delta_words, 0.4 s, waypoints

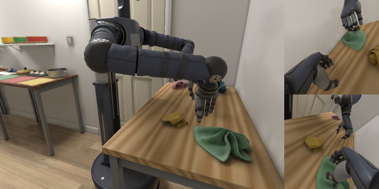R 211 274 539, 0 100 0, 30 0 95, 34, tips 15 22 124, 21 71 125, 4 72 125, -13 72 122, -28 74 109. L 292 288 779, 15 97 -19, -62 24 75, 48, tips 15 -16 124, 21 -78 125, 4 -78 125, -13 -79 122, -28 -81 109. Base. Camera 1172, -1 32 95, 100 2 0

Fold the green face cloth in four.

R right 3 down 1 near 6 cw 2 open 1t500500500m500500500l500500500 L left 2 down 1 near 9 ccw 1t500500500i500500500m500501500r500501500l500500500 B500500500
